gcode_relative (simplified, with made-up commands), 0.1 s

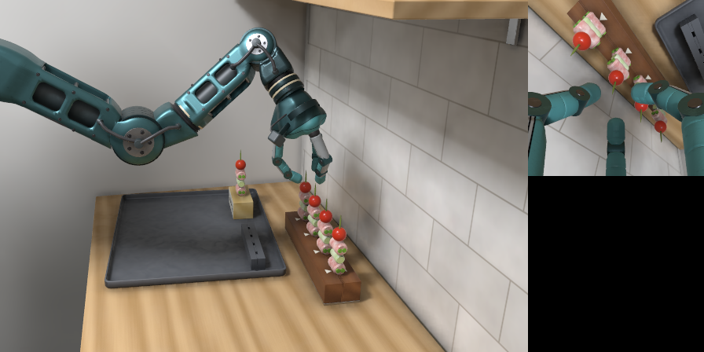R 675 -45 231, 28 8 -96, -34 94 -2, 35, tips 0 -25 153, 22 13 152, -23 13 153. Base. Camera 355 -980 587, 22 91 -35, 97 -24 1

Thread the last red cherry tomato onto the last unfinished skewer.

G91 G1 X-16.9 Y-9.9 Z7.6 A-2.5 B-2.8 C0.7 S34.1
